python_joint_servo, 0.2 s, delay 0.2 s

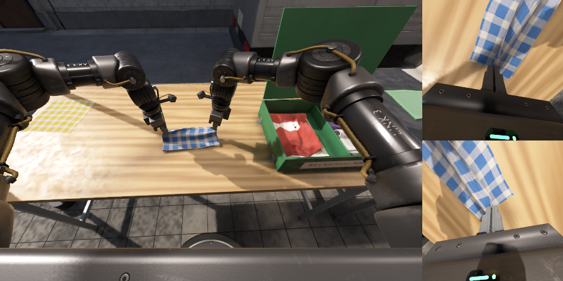R joints 95 2 -108 70 -67 11 86, 601 -18 866, 6 13 -99, 96 -28 2, 2. L joints 95 29 -106 91 -69 5 -96, 577 198 865, 7 -13 -99, -93 -36 -2, 2. Torso joints 687. Base. Head 0 52. Camera 125 0 1376, 61 0 -79, 0 -100 0
right.servo_j([1.666, 0.033, -1.880, 1.213, -1.167, 0.186, 1.496])
right.gripper.move(0.002)
left.servo_j([1.666, 0.500, -1.842, 1.586, -1.198, 0.082, -1.682])
left.gripper.move(0.002)
torso.move(0.687)
base.move(0.000, 0.000, 0.000)
head.move(0.000, 0.908)

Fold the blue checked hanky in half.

right.servo_j([1.610, -0.039, -1.909, 1.001, -1.167, 0.235, 1.514])
right.gripper.move(0.003)
left.servo_j([1.618, 0.453, -1.856, 1.436, -1.184, 0.103, -1.641])
left.gripper.move(0.003)
